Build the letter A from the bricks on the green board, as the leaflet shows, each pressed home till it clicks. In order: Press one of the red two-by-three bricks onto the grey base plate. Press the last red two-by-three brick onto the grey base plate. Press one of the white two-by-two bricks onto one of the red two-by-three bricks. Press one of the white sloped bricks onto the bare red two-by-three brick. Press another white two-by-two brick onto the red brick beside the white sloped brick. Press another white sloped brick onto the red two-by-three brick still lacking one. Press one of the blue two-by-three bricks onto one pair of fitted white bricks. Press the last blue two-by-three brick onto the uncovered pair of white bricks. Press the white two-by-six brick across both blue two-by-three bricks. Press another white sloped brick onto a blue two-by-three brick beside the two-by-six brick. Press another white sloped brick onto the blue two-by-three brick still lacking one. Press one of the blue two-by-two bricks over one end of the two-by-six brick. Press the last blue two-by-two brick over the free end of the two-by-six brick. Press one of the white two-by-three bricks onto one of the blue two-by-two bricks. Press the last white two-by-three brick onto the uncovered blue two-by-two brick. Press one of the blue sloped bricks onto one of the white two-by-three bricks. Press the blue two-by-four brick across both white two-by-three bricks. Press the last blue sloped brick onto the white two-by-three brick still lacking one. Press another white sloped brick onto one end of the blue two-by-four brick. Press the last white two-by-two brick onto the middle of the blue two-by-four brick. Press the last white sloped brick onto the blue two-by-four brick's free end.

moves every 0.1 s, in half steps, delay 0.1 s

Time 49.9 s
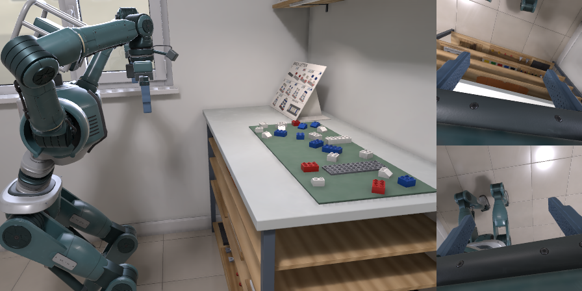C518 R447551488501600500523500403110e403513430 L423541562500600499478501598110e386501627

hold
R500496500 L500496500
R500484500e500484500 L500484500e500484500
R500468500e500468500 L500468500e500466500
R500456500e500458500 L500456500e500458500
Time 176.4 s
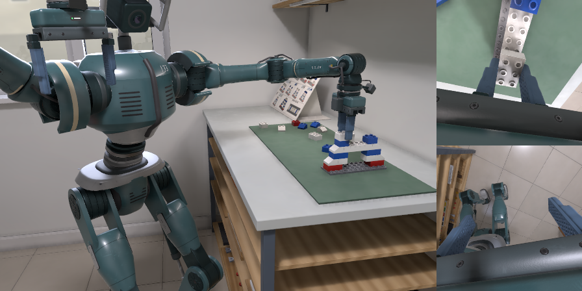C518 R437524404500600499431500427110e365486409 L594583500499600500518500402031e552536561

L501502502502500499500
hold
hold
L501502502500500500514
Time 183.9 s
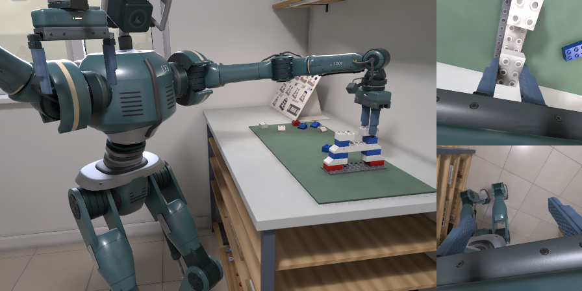C518 R438524404500600499431500427110e365486409 L614581504499600500481500598030e554533549

L498504501
L497502500
L499502496
L502502499500500503500
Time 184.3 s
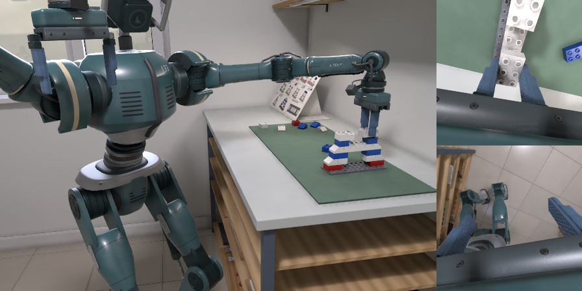C518 R438524404500600499431500427110e365486409 L614582504500600500481500598030e554533550

L501504502
L501512502
L500522500
L500526500502500503500
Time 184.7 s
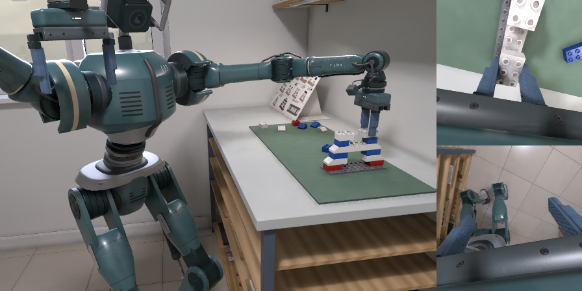C518 R438524404500600499431500427110e365486409 L614582504499600499481501598030e554534549

hold
L500512500
L500502500498500501500
L500500500
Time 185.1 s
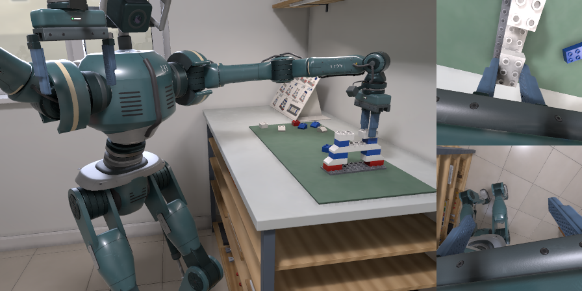C518 R438524404500600499431500427110e365486409 L614583504498600500481500598030e554534548

hold
hold
L500500500499502498515
hold
hold
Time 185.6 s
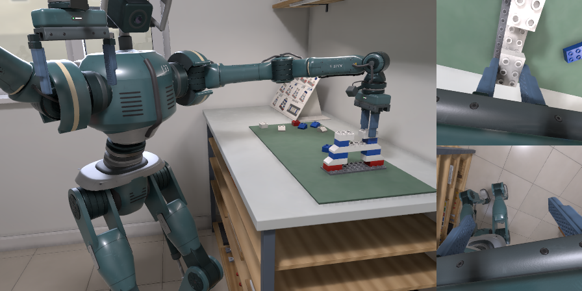C518 R438524404500600499431500427110e365486409 L614583504499600500482500598035e554534549

hold
hold
hold
L500490500
L501474502
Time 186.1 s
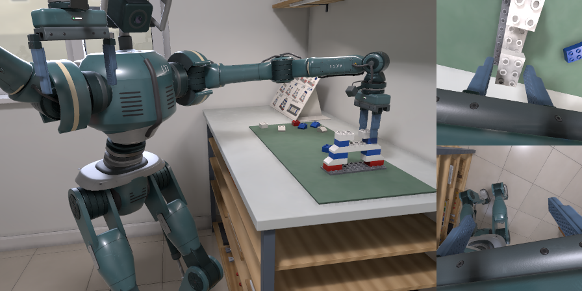C518 R438524404500600499431500427110e365486409 L614583504499600499482500598045e554534550

L498452511500498500500
L492432527500496500500
L489432554500492500500
L487454582500488500500
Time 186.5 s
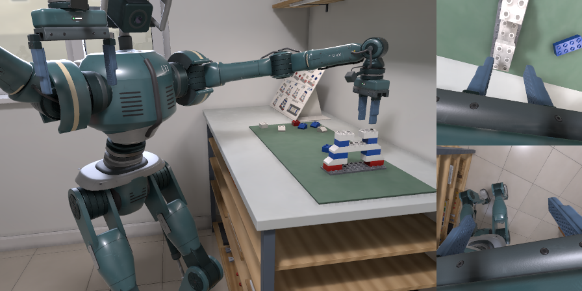C518 R438524404500600499431500427110e365486409 L613571508499600499480501598045e554530551

L483482600500486500500
L482504606500486500500
L482520606501486502500
L481528604501486502500
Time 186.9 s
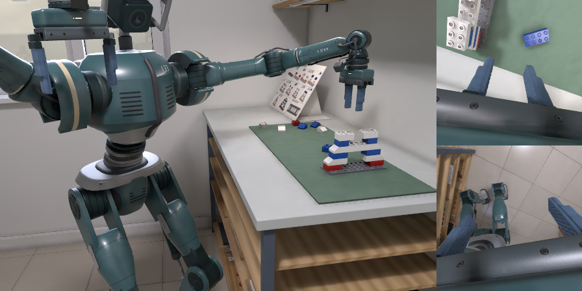C518 R438524404500600499431500427110e365486409 L610567530500600499469501595045e549530569

L480532603500486500500
L481534604500484500500
L482532603500484503500
L482532603500486503500
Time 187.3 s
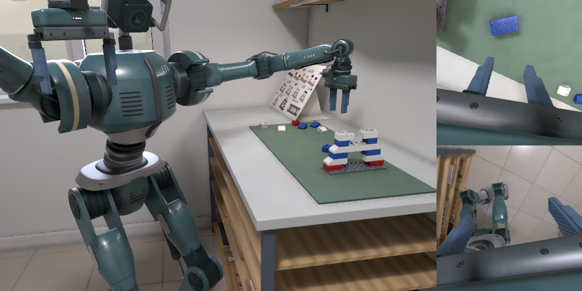C518 R438524404500600499431500427110e365486409 L606574554500600499458501591045e541534585

L482534603500486500500
L481532604500486500500
L480532603500486500500
Re500500500 L482532603500486500500e463512534
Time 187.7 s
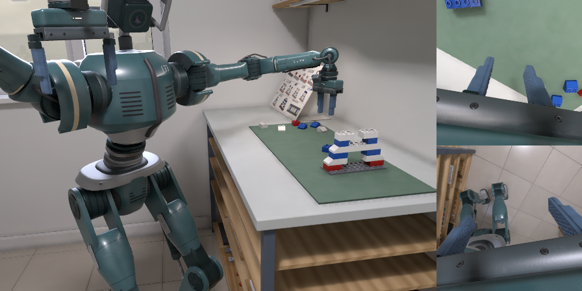C518 R438524404500600499431500427110e365486409 L601582580499600499448501585045e529537598

L482532603500486500500e467514526
L484534602500486500500
L482534603500486500500
L481534602500486500500
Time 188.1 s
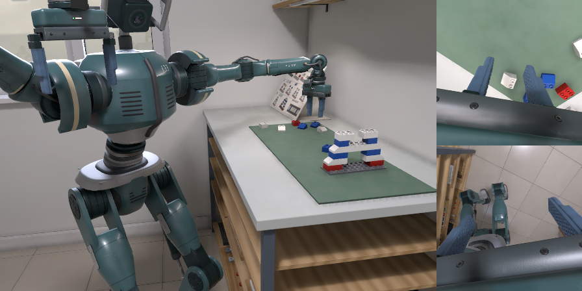C518 R438524404500600499431500427110e365486409 L597589603499600499439501579045e522539603

L483534600502486499500
L484536595502486499500
L488536580500488500500
L492532555500492500500
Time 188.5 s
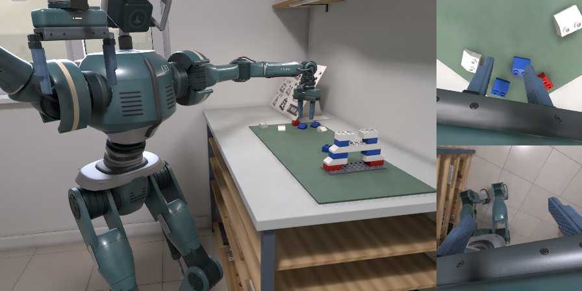C518 R438524404500600499431500427110e365486409 L594596622500600499432501573045e521539605

L496522530
L498508511
hold
L500500500
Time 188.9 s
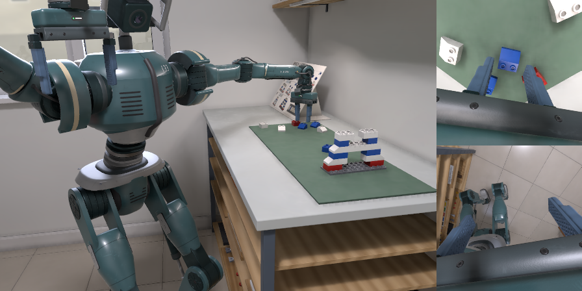C518 R438524404500600499431500427110e365486409 L593600627500600499430501571045e522539603

hold
L500510500
L500528497500498500500
L500536497
L499530498
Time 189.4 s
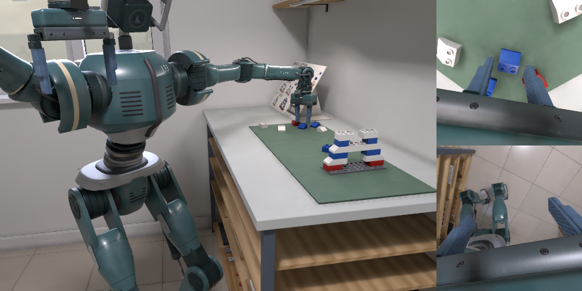C518 R438524404500600499431500427110e365486409 L593603627500600499430501571045e523539603

L500518500
hold
hold
hold
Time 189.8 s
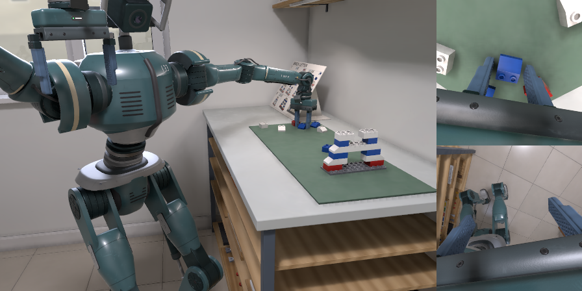C518 R438524404500600499431500427110e365486409 L593607627500600499429501571045e524539603

L500500500500500500460
L500500500500500500460
L500500500500500500460
L500500500500500500464
hold
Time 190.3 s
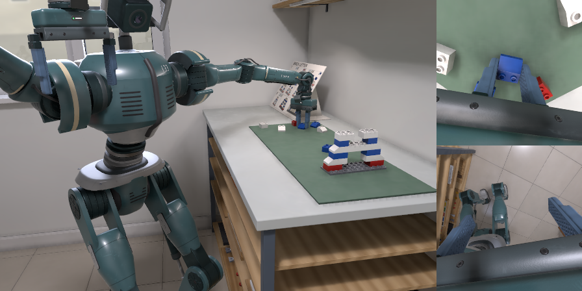C518 R438524404500600499431500427110e365486409 L593607627500600499429501571031e524539603

hold
L501494494500496500500e497506502
L503484483500490500500e490506507
L506474464501480502500
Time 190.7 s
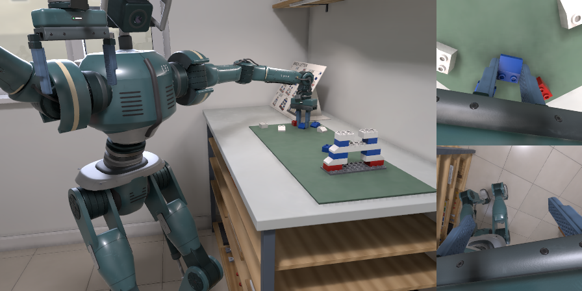C518 R438524404500600499431500427110e365486409 L594606626500600499428501569031e523540603

L510466441501466502500
L515460421500454500500
L516460412500446500500
L519462408501444502500
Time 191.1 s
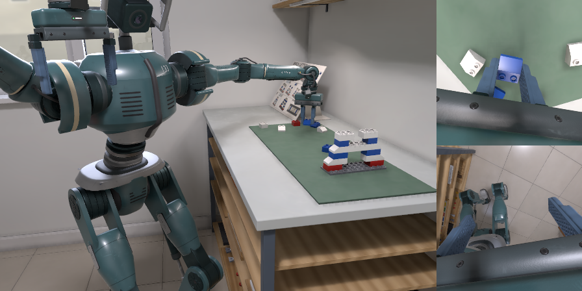C518 R438524404500600499431500427110e365486409 L597597609501600499409501541031e521539604

L517466407500444503500
L518466404498442501500
L517466407500440500500
L519468406500442500500
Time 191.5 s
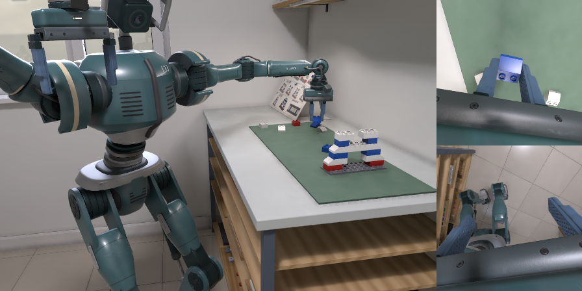C518 R438524404500600499431500427110e365486409 L600590588500600499400500499031e526538601

L518470404500442500500
L518472404501440502500
L518472404501440502500
L520474403500440500500
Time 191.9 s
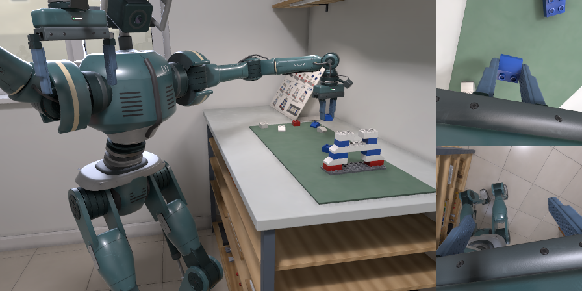C518 R438524404500600499431500427110e365486409 L604584570500600500408500461031e531537596

L520476403500440500500
Re502500499 L520476403500440500500e539484448
L520478403500442500500
L520478403499440498500
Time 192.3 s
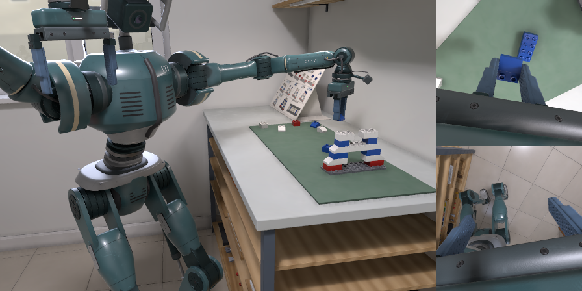C518 R438524404500600499431500427110e365486409 L608579548500600500434500424031e541535585

L520484403502440499500
L520484403502440499500
L520484403500440500500
L520486403500440500500
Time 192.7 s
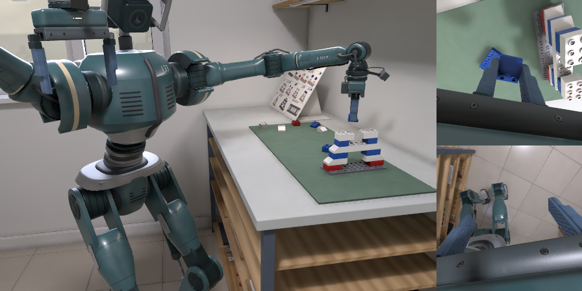C518 R438524404500600499431500427110e365486409 L612575523500600500480500402031e550531566

L519490406500442500500
L517498420499452498500
L511508443500466497500
L505510469500480500500
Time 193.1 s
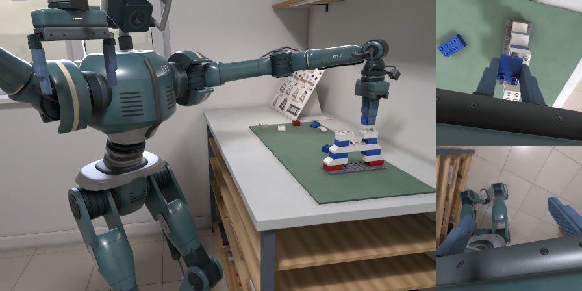C518 R438524404500600499431500427110e365486409 L615574507500600500514500401031e554529552

L502504489500492500500
L502500499
hold
hold
L502508499
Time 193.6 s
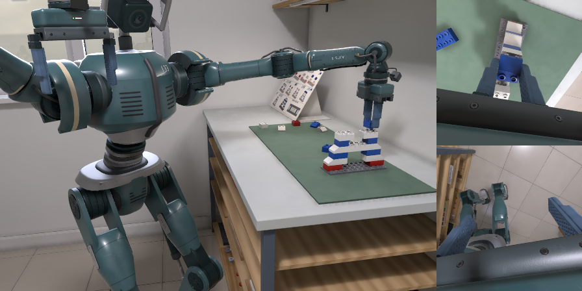C518 R438524404500600499431500427110e365486409 L616575504501600501520500402031e554529547

L503514498500502500500
L500512500
L497504502
L497504500
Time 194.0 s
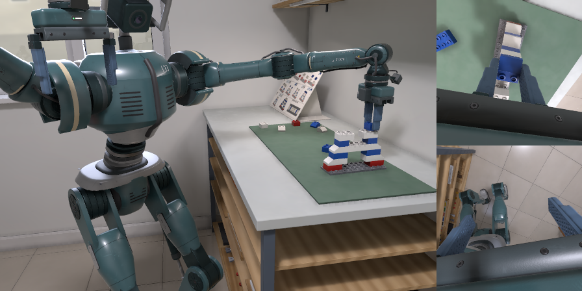C518 R438524404500600499431500427110e365486409 L616577504501600500519500402031e554530548

L499502496500500500500
L499502498
L500506500
L501514502
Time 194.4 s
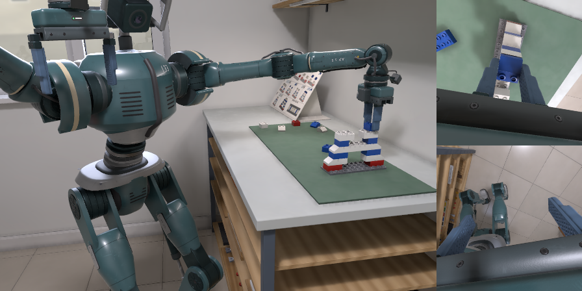C518 R438524404500600499431500427110e365486409 L616577504501600501519500402031e554530548

L500524500501500502500
L500528500502500503500
L500522500501500504500
L500514500500500503500
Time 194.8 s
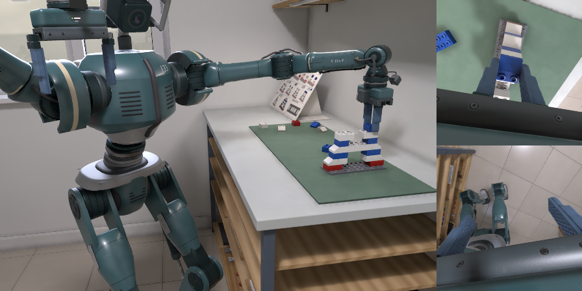C518 R437524404500600499431500427110e365486409 L616578504501600501519501402031e554531547

L500504500498500501500
L500502500
hold
L500502500500500500500
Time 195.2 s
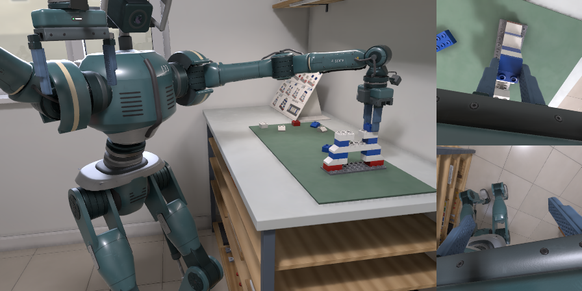C518 R438524404500600499431500427110e365486409 L616578504501600501519501402031e554531548

hold
L500502500500500500514
hold
hold
hold
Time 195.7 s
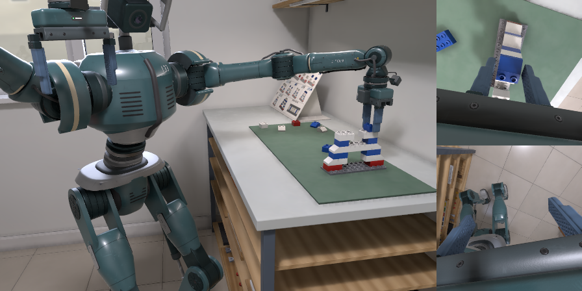C518 R438524404500600499431500427110e365486409 L616579504501600501519501402045e554531548

L500496500
L500482500
L500464503
L496438508500506500500
